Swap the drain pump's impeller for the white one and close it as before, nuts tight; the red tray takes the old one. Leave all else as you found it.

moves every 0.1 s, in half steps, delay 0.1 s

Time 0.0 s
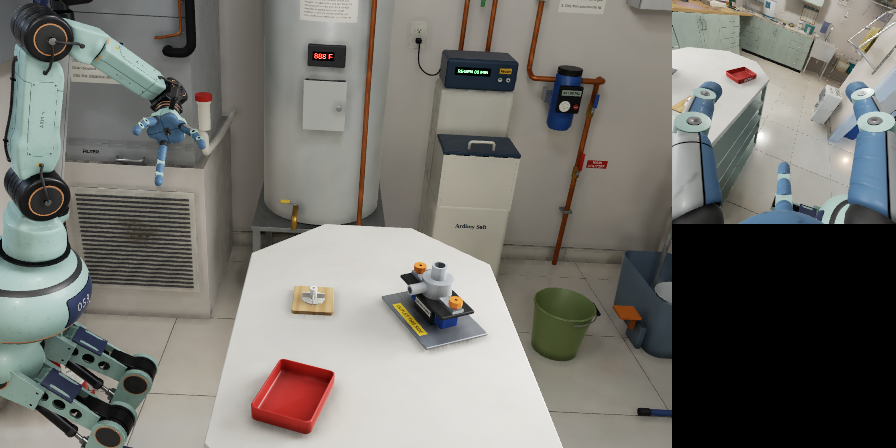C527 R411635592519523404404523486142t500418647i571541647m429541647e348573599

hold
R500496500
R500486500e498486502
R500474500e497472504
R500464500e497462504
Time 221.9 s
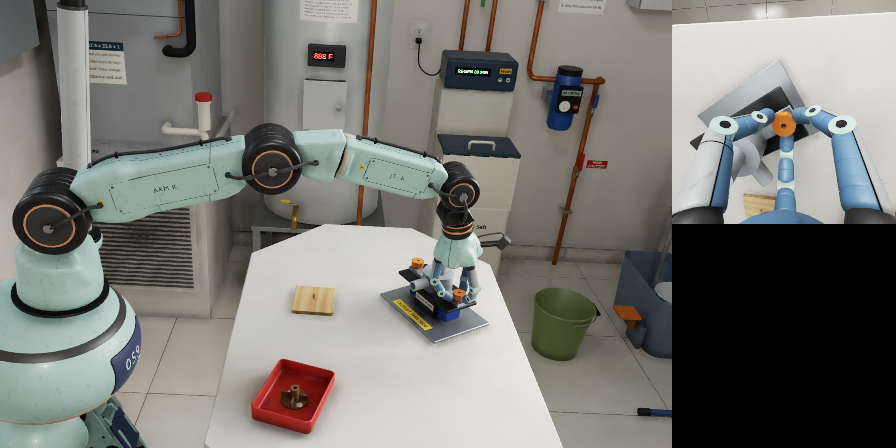C527 R573681529517598508449516416026t500479647i519509646m483514647e477603512

R498462500t500486500i512509501m486505500
R494448501500496498500m490503500
R485442506499492494500m496500500
R468444514496480487500
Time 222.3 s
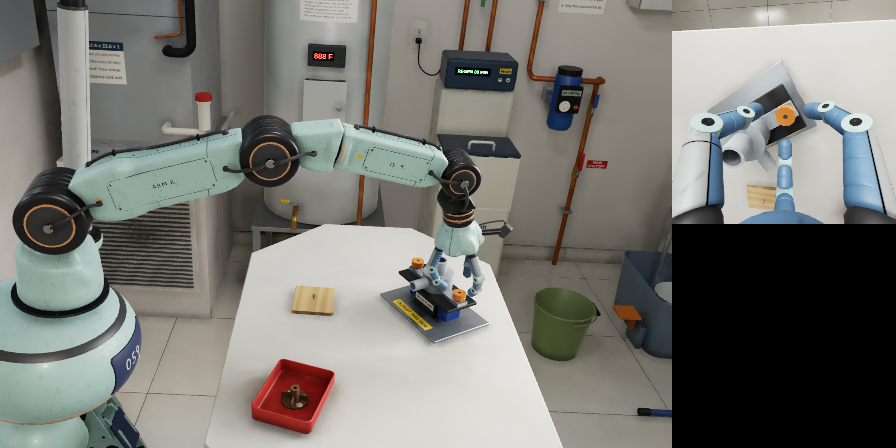C527 R572673529518598508450516415054t500464647i531517647m470519647e475599512

R449450519495470479500
R432454525494462475500
R421454527490456470500
R423460527488458470500
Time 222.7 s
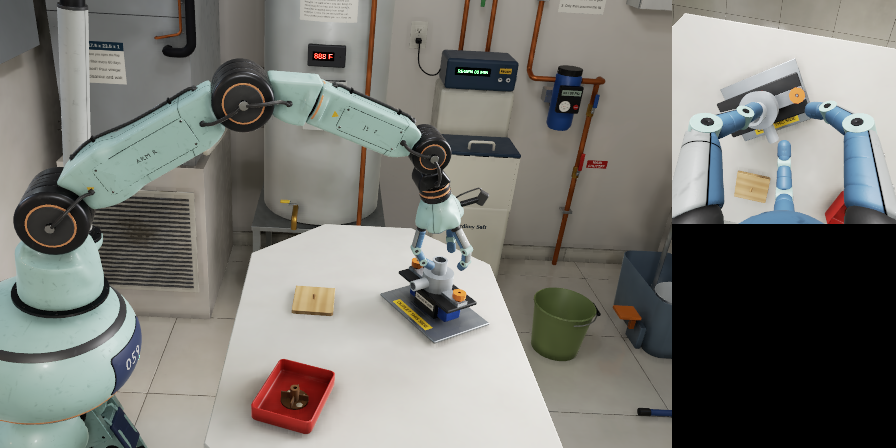C527 R563661533531595510471519406056t500464647i531518647m469518647e462573512

R432466525488464474500
R449474521489472480500
R464482513492480487500
R481492507495488493500
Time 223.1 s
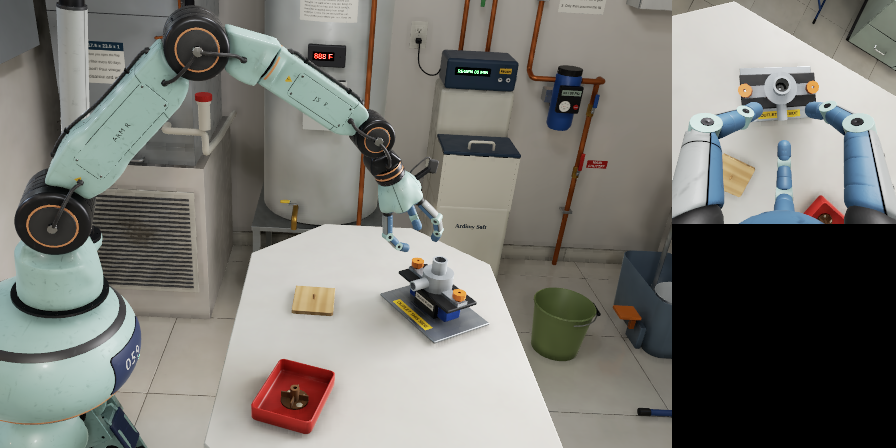C527 R549653539547588512502513401056t500464647i531518647m469518647e446555512

R494498501
hold
hold
hold
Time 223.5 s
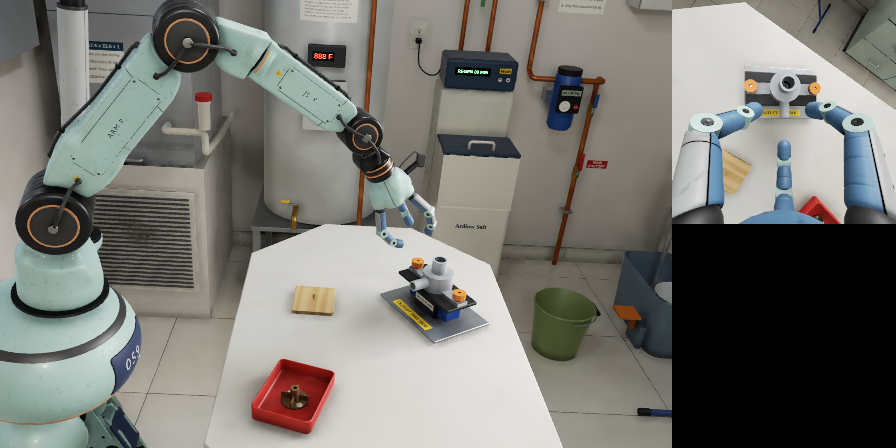C527 R546651540549586513508510401056t500464647i531518647m469518647e443553512

hold
hold
hold
hold
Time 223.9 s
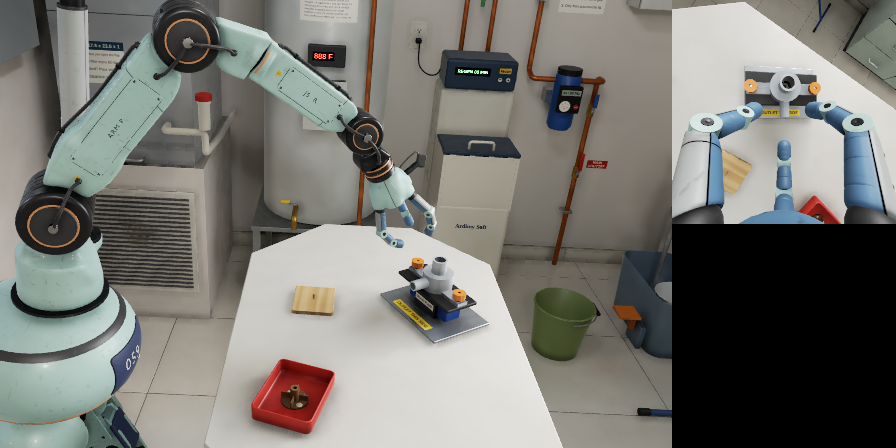C527 R546651540549586513507510401056t500464647i531518647m469518647e443553512

hold
hold
hold
hold
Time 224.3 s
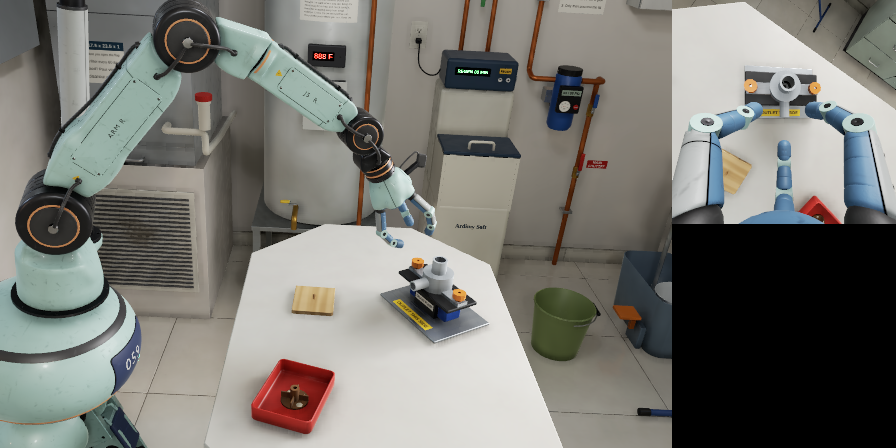C527 R546651540549587513507510401056t500464647i531518647m469518647e443553512

done
